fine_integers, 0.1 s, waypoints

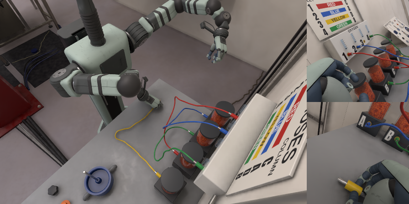R 311 108 4, -2 43 -90, 100 4 0, 2, tips 14 28 90, 16 48 91, 5 37 56, -8 34 50. L 466 303 285, -3 -53 -85, -76 56 -33, 14, tips 14 -21 90, 14 -58 92, 6 -36 62, -8 -33 55. Base. Camera 675 -316 861, -38 40 -83, 75 66 -3
31122,10844,361,-19316,-20141,-4332,178,1438,2787,8956,1582,4783,9102,548,3666,5554,-806,3376,5014,46639,30316,28495,11523,-25476,7194,1363,1358,-2097,9037,1409,-5795,9165,560,-3645,6214,-823,-3337,5508,0,0,0

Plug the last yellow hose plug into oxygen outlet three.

31078,10848,1694,-19288,-20135,-4327,0,1656,4314,8136,1852,3273,8152,547,3665,5449,-807,3375,4905,46626,30377,28496,11523,-25477,7191,1437,1364,-2104,9037,1418,-5884,9167,561,-3646,6225,-826,-3336,5518,61,-25,-2
